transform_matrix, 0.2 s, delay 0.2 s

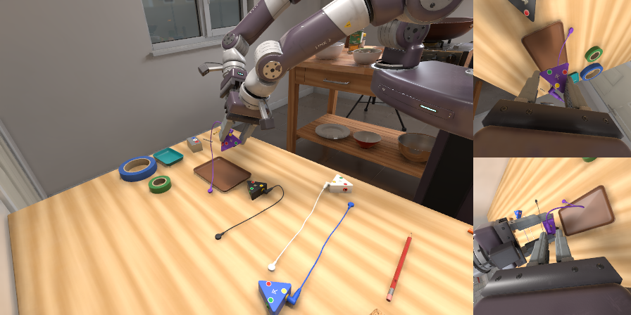R 602 -75 170, 18 65 -74, 33 -75 -58, 18. L 609 -29 135, 38 -32 -87, 92 14 36, 48. Camera 659 563 428, -8 -85 -52, -99 14 -7
right matrix: 0.926 0.330 0.183 0.602 0.137 -0.746 0.652 -0.075 0.352 -0.579 -0.736 0.170; gripper: 0.018
left matrix: -0.004 0.924 0.382 0.609 0.937 0.136 -0.320 -0.029 -0.348 0.357 -0.867 0.135; gripper: 0.048

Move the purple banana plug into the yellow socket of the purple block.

right matrix: 0.929 0.324 0.178 0.597 0.135 -0.746 0.652 -0.147 0.344 -0.582 -0.737 0.181; gripper: 0.058
left matrix: 0.167 0.918 0.359 0.610 0.963 -0.074 -0.259 -0.030 -0.211 0.389 -0.897 0.134; gripper: 0.038
